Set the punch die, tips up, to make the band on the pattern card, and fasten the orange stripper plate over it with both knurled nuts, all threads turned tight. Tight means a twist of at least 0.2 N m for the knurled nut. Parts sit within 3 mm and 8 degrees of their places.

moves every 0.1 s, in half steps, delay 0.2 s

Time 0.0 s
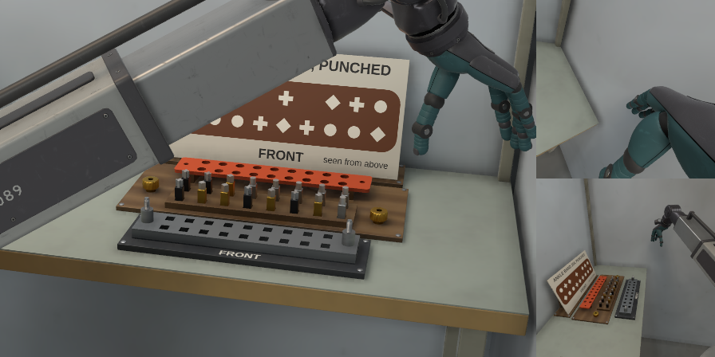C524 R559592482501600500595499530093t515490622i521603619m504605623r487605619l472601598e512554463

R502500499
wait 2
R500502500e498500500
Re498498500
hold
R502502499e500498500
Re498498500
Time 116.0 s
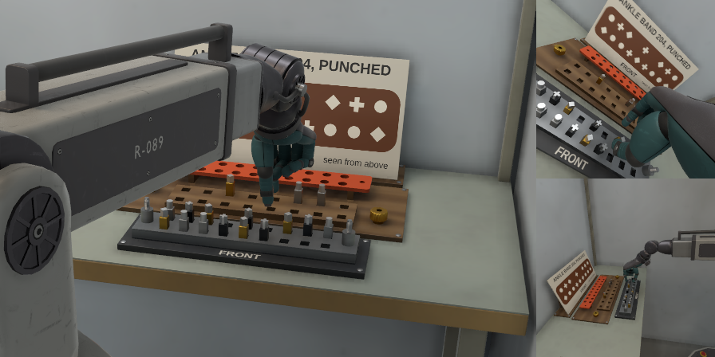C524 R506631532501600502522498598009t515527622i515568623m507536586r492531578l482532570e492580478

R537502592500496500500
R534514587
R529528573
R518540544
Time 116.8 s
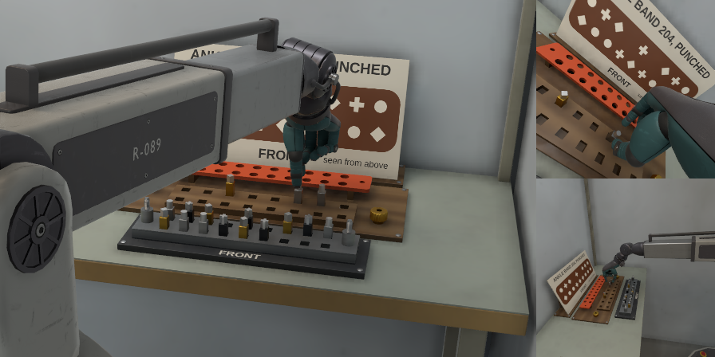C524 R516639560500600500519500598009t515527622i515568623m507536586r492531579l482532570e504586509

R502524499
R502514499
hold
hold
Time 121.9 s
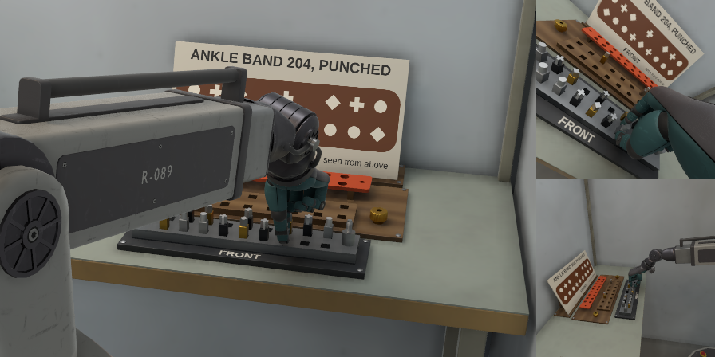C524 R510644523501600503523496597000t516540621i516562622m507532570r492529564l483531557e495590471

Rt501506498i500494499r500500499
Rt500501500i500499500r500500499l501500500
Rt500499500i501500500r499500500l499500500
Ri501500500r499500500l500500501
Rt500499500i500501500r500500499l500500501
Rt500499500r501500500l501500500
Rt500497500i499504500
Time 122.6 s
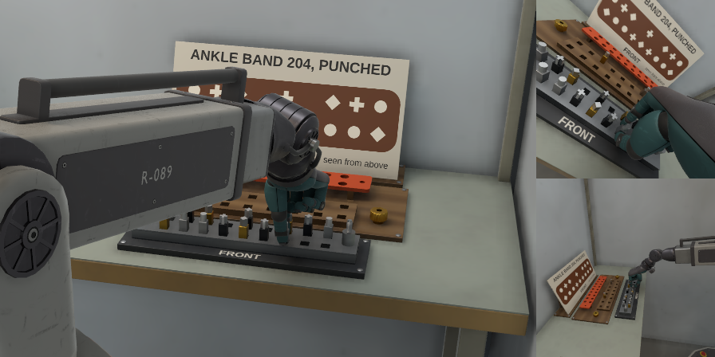C524 R510644523501600503523496597000t516538622i517564623m507532570r492529565l482531557e495591471

Ri500503500
Rt500496500i500503500m500500503r499500503l500500502
Rt500493500i500503500m500501507r499499505l500501505
Rt500493500i499503500m500501506r499501509l500499507
Ri499503500m500500507l500501509
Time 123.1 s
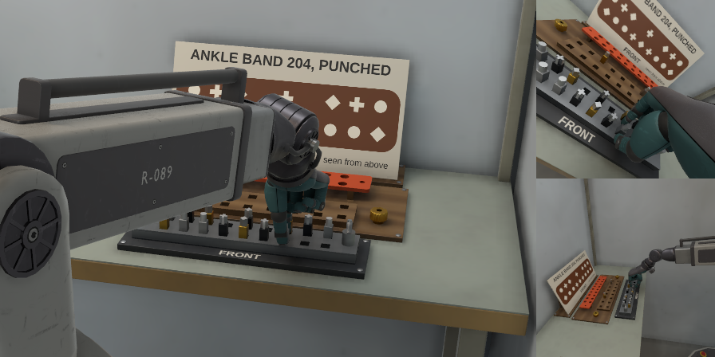C524 R510644523501600503523496597000t516535622i516567623m507532571r492529565l483531557e495591471

R502498500i499503500m500500506r500502505l500501506
R502496500i499504500m500501504
R502484500m500501502l500500502
R502462500m500501502l500500501
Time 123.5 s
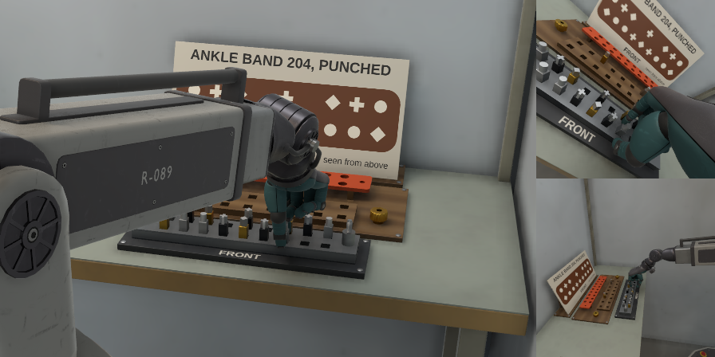C524 R510644523501600504523496597007t515529622i516568622m507533580r492530575l482531566e495591471

R508446510i499503500m500501502
R517440533500498502500i500500501l500500501
R527452558498498501500t500499500i500499500m499501502r500500501l500501502
R536478579498498501500i500497500m499501503r500501501
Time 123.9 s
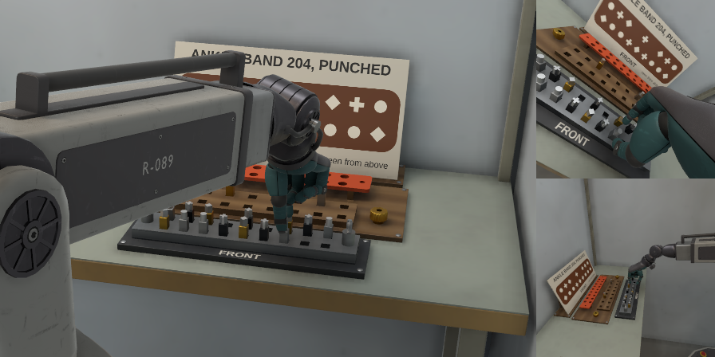C524 R510637523501600504523496597009t515528622i515571623m507534583r492530576l482531567e495585472

R541496591498496501500m500501503r500501501l500501502
R541500593i500498500m500501502r500501501
R540506590500498500500m500501501l500500502
R537518583500498500500i500499500
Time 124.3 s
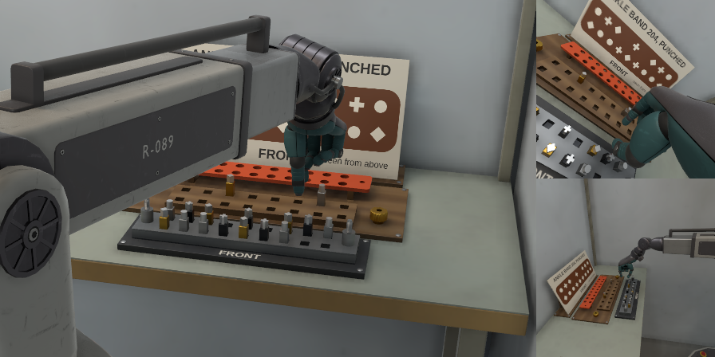C524 R517630539500600501520499598009t515528622i515569623m506535585r492531577l482532569e503579488

R529532565
R516544535
R504544509
R500536500
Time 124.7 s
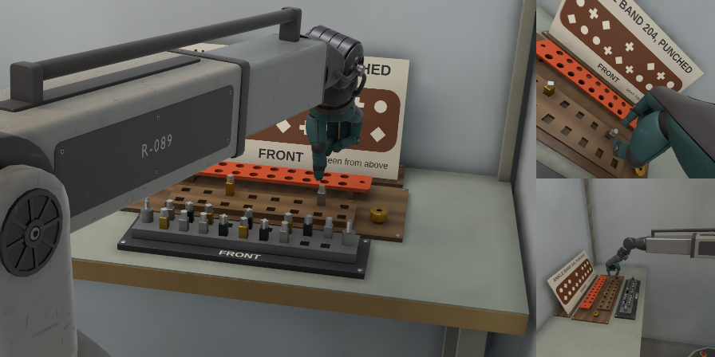C524 R524634557499600500519500598009t515528622i515568623m506536586r492532578l482532570e512582506

R500530500
R502526500
R500522498
hold
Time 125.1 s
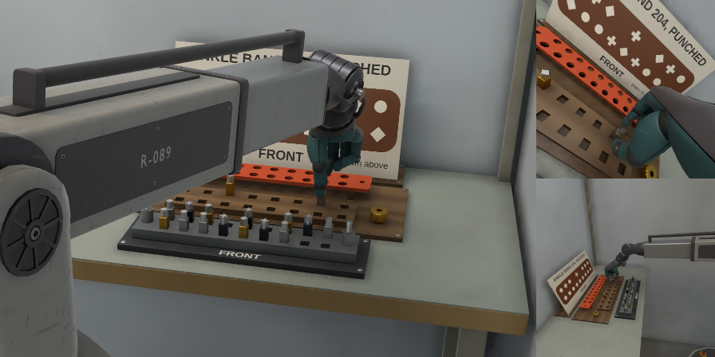C524 R525642558500600501519499598009t515528622i515568623m506536586r492532578l482532570e512589508

R502502500
hold
hold
Rt500502500i500498500
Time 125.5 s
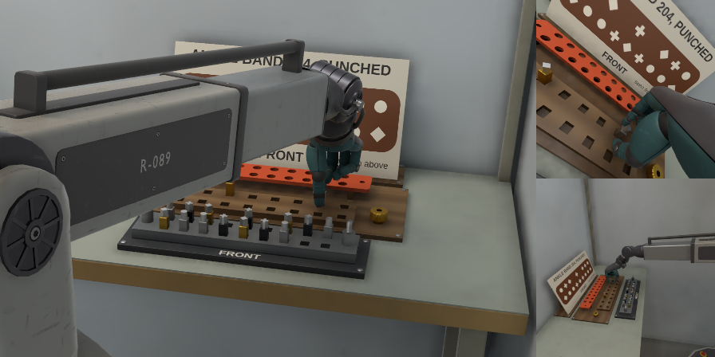C524 R525645558500600501519499598009t515528622i515568623m506536586r492532578l482532570e512592508

Rt499504501i500496500
Rt500504500
Rt500504500i501496499
Rt500505500i501495499
Ri500499500
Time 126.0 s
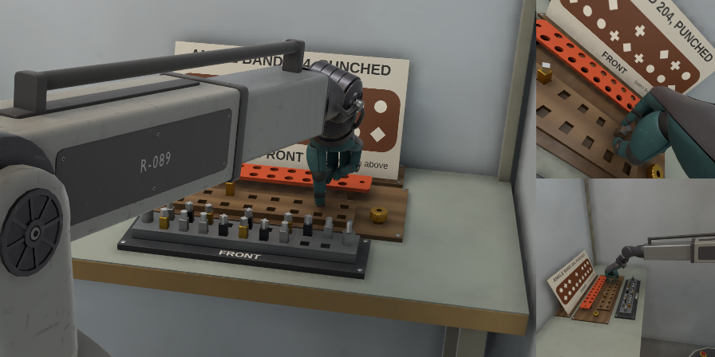C524 R525645558500600501519499598005t515531622i515565623m506536586r492532578l482532570e512592508

Rt500504500i500503501
Rt500504500i500502501
Rt500505500i500498500
Rt500505500i500495499
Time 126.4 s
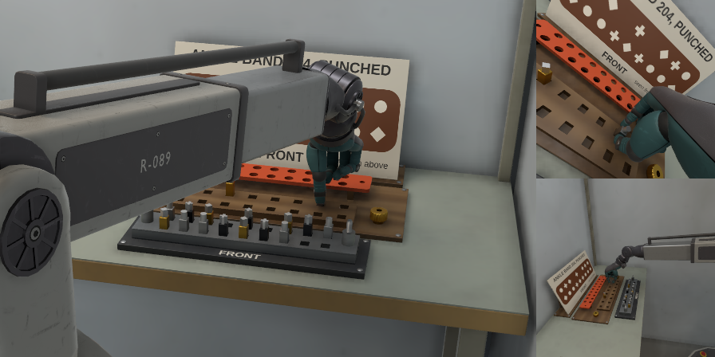C524 R525645558500600501519499598000t515536622i516563622m506536586r492532578l482532570e512592508

Rt500500499i500499500
Rt500505497i500496499l501500500
Rt501510495i501492498m500499496r500499496l501500497
Rt501513495i502488497m500498496l502499496
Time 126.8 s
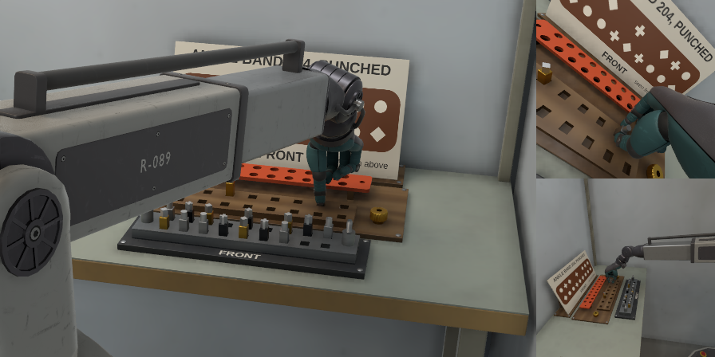C524 R525645558500600501519499598000t515538623i516562622m506536587r492532578l482532570e512592508

R502494500m500498496r500499496
R502482499t501511496m500498496r500499496l502499496
R500466498m500498496r500499496l501499496
R500450500m501499496r500499496l501499496
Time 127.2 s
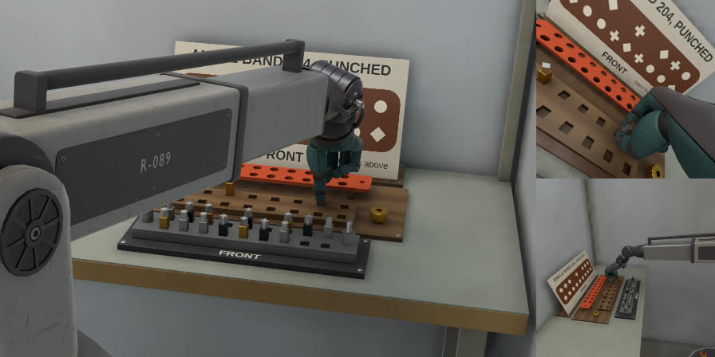C524 R525645558500600501519499598000t515539621i516561622m506535583r492531575l483531567e512592508

R499438489m501499496r500499496l501499496
R496434468m500499496r500499496l501500497
R489446444500502500500m500499496r500499496
R484472422502504499500m500499496r500499496l500501498
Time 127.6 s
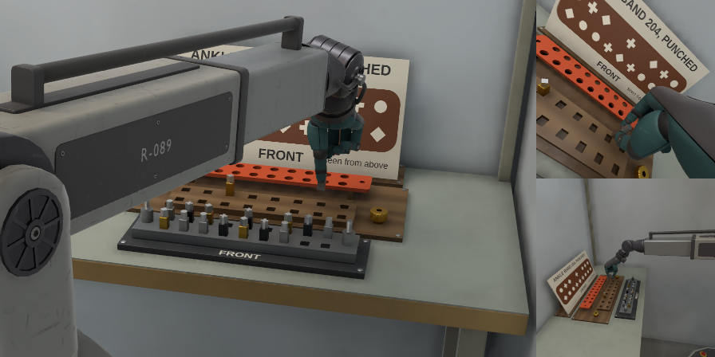C524 R525634557500600501519499598000t515539621i516561622m507534579r492530570l484530562e511583506

R481494409m500499496r500499496
R480500404502502500500m500499496l500501499
R482506407502504500500
R483518411m500500497r499501498l500500499
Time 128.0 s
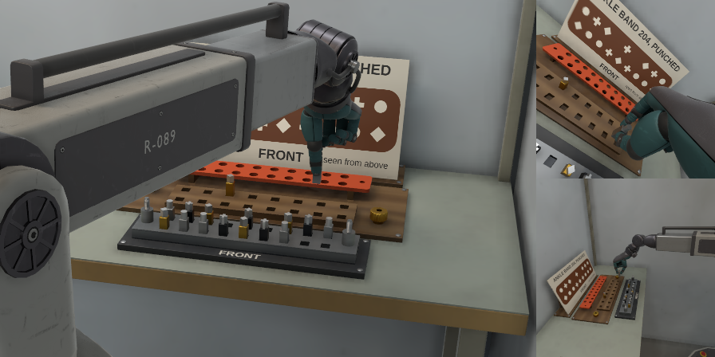C524 R521627542501600503521497598000t515539621i516561622m507533575r492528566l483530558e506577490

R486530431
R494542466
R500546490
R502538499
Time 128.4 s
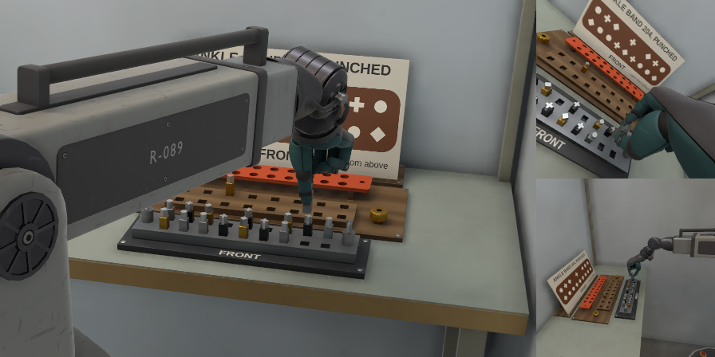C524 R517631523501600504523496597000t515539621i516561622m507532571r492529565l483531557e501580472

R502524500
R500510500
hold
R502500500
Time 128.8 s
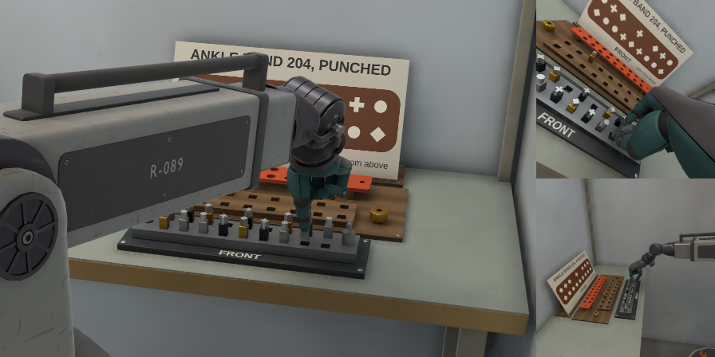C524 R517639522501600503523496597000t515539621i516561622m507532571r492529564l483531557e501586471

hold
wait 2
R502504500
R502508500502500500500
R502510500
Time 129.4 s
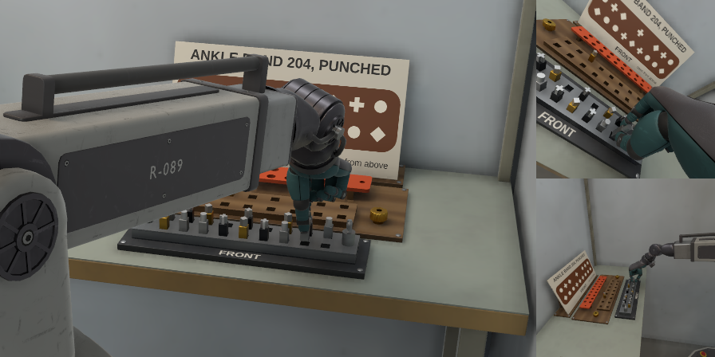C524 R517639522501600503523497597000t515539621i516561622m507532571r492529564l483531557e501587471

R502510499
R502510499
R502510500
R502508500
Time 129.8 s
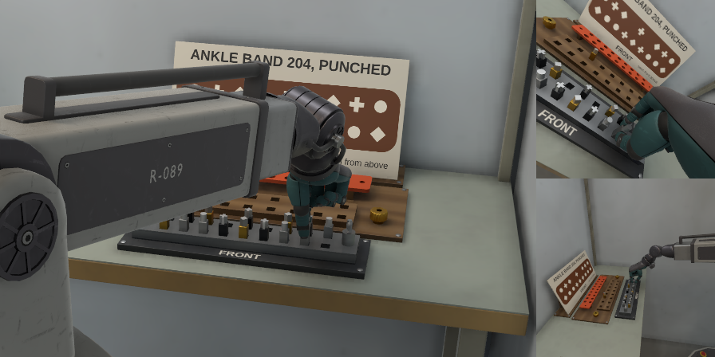C524 R517642522501600504523496597000t515539621i516561622m507532571r492529564l483531557e501588471

R502508500
R502508500
R502508500
R502508500
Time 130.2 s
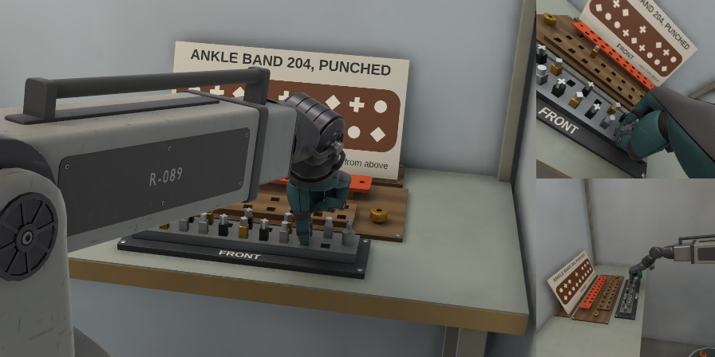C524 R517644522501600504523496597000t515539621i516561622m507532571r492529564l483531557e501590471

hold
hold
Rt502509497i501491498m500500499r500500499
Rt501504499i501496499
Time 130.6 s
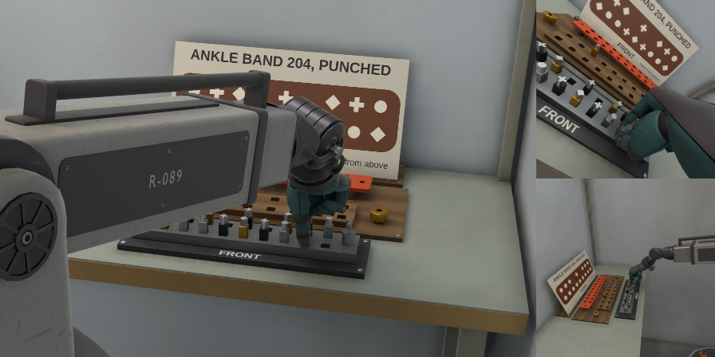C524 R517645522501600504523496597000t515539621i516561622m507532571r492529564l483531557e501591471

Rt500499500i501500500m500500501r499500500
Ri500501500m500500501r499500500
Ri500501500r500501500
Rt500499500i499501500r501500500
Rt500498500i500503500
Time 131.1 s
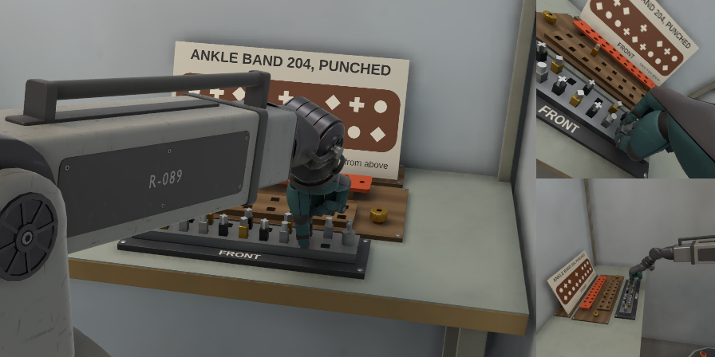C524 R517645522501600504523496597000t515537622i516562622m507532571r491529565l482531556e501591471

Rt500496500i500504500
Ri500503500m500500501r499500500l500500501
Rt500494500i499503500m500501508r499500503l500501505
Rt500494500i499503500m500501506r499501509l500499507
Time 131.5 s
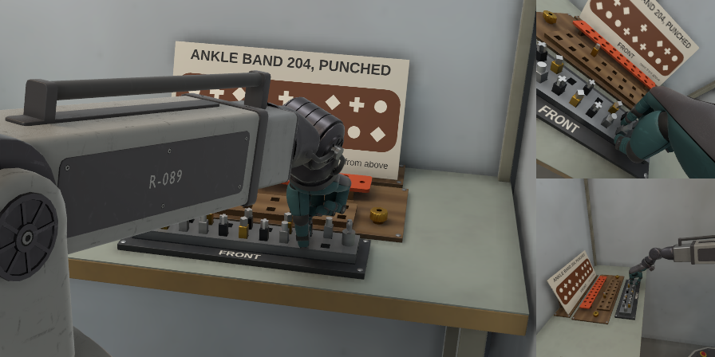C524 R517645522501600504523496597000t515535622i516565623m507532571r493529565l483531557e501591471

Rm500501504l500501509
Ri499503500m500501503r500501506
R502498500i499504500m500501503
R500492498m500501503l500501502
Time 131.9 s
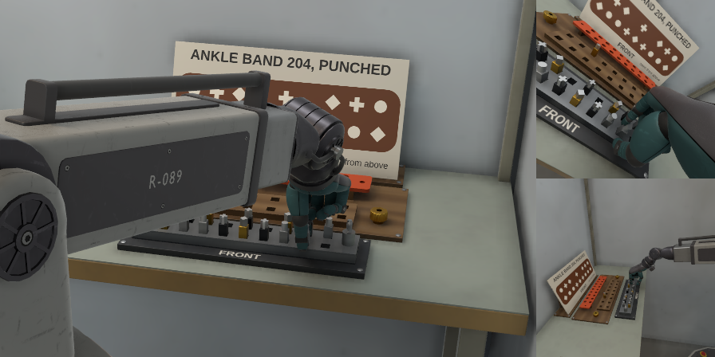C524 R517645522501600504523496597006t515529622i516566623m507533577r491530573l482531565e501591471

R502474499i499505501m500501503l500500501
R502452500
R491442518i500501500m499501502l500500501
R475444541i500498500m499500502r500501500
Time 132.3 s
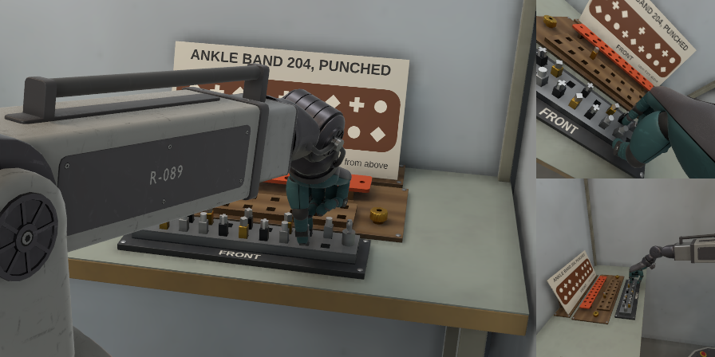C524 R517641521501600504523496597009t515528622i515570623m507535581r492530575l482532567e501589470

R461462565498498500500m500501503r500501501l500501502
R453484581i500498500r500501502l500501502
R450498586498496501500i500498500m500501503l500501502
R449500588498496501500
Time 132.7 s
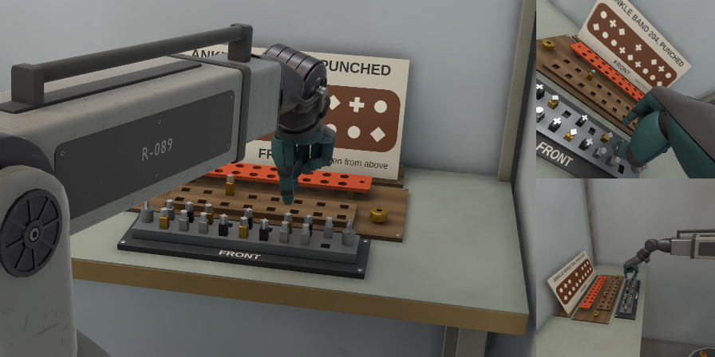C524 R510630532501600503522497598009t515528622i515569623m506535584r492531576l482532568e497580478

R449500588498498501500
R447500588498498501500l501500501
R451508583
R454518577
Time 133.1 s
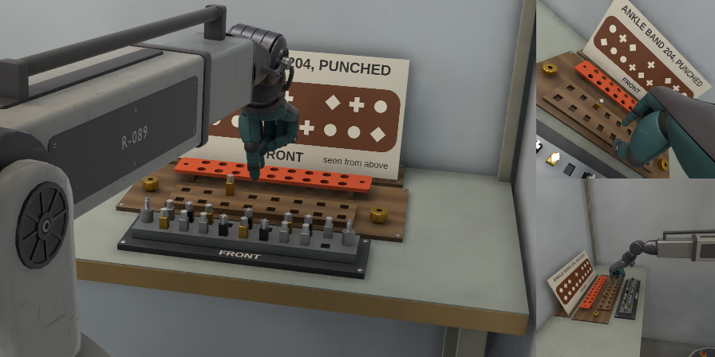C524 R499630551500600501520499598009t515528622i515568623m506536586r492531578l482532570e489579497

R469534552l500500501
R486546523
R499544506
R502536499
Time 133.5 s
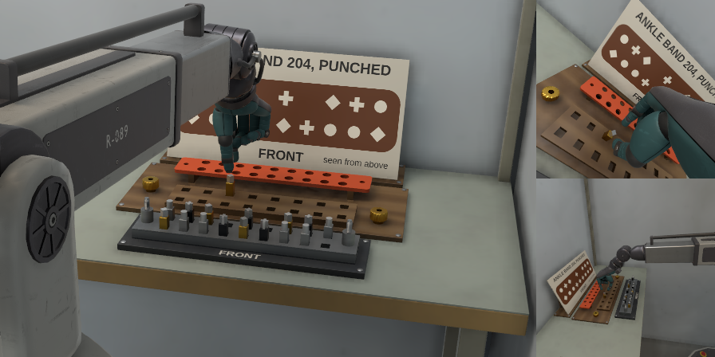C524 R490636565500600500519500598009t515528622i515568623m506536586r492531578l482532570e482582512

R502528499
R502526499
R502516499
hold
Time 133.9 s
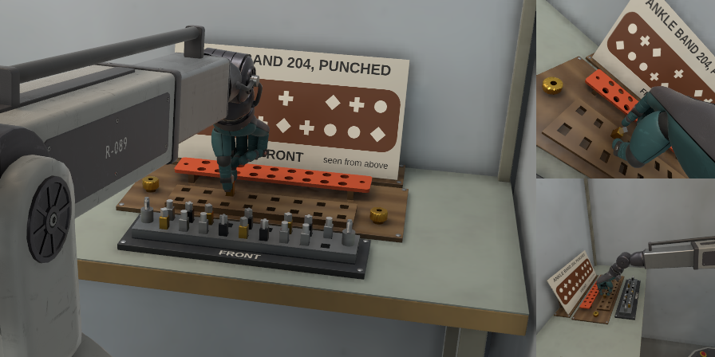C524 R489644565500600500519500598009t515528622i515568623m506536586r492531578l482532570e481590513

R502500500
hold
Ri500498500
Rt500504500i501495499
Ri501494499
Rt500504500i500497499
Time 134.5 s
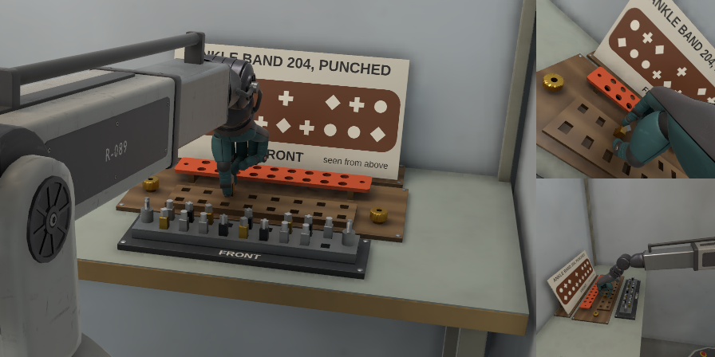C524 R490645565500600501519499598009t515528622i515567623m506536586r492531578l482532570e481592513

Rt500504500i500502500
Rt500504500
Rt500504500i499503501
Rt500504500i499503501
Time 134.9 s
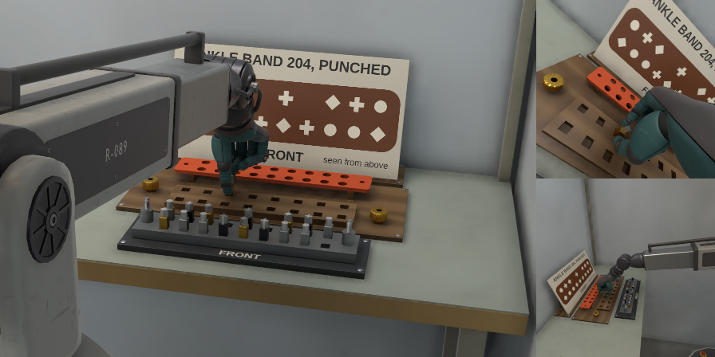C524 R490645565500600501519499598002t515533622i516563622m506536587r492531578l482532570e481592513

Rt500504500i500501500
Rt500504500i501497499
Rt500504500
Rt500504500i500501500
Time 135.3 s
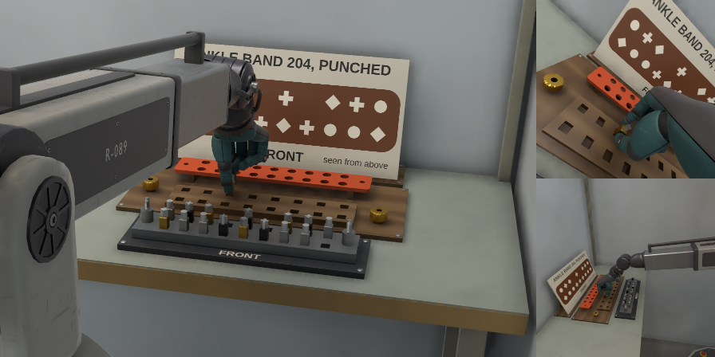C524 R490645565500600501519499598000t515538622i515566623m506536587r492531578l482532570e481592513

Rt500501499i499505501
Rt501505497i500500501m500499498r500500498l501500499
Rt501511495i501492498m500498496r500499496l501499496
Rt501512496i501489498m500498496r500499496l502499496
